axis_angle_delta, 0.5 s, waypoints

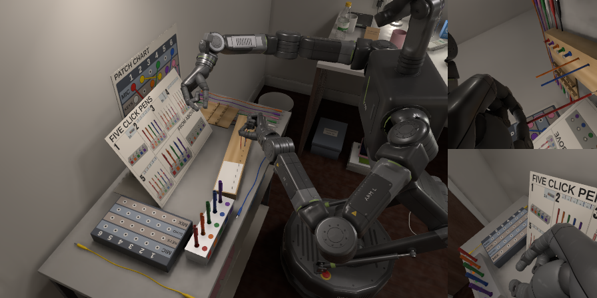R 629 92 1058, -44 72 -53, 89 42 -17, 4, tips 15 33 124, 16 61 125, 6 43 75, -10 40 66, -21 39 60. L 504 33 936, 89 -36 -29, 38 92 1, 0, tips 18 -39 106, 19 -52 108, 7 -44 66, -10 -40 59, -21 -40 53. Base. Camera 441 916 1695, 10 -71 -70, -99 -14 0

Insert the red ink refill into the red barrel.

right position: 0.0 0.0 0.0; rotation: 0.23 -0.89 0.39 0.1; gripper: 0.4; thumb: 0.0 0.0 0.0; index: 0.0 0.0 0.0; middle: 0.0 0.0 0.0; ring: 0.0 0.0 0.0; little: 0.0 0.1 -0.1
left position: 5.7 9.9 4.5; rotation: -0.01 0.02 1.00 17.8; gripper: 0.0; thumb: 0.1 -0.4 -0.2; index: 0.0 0.4 -0.3; middle: 0.0 -0.1 -0.2; ring: 0.0 -0.2 -0.2; little: 0.0 -0.1 -0.1
base: 0.0 0.0 0.0
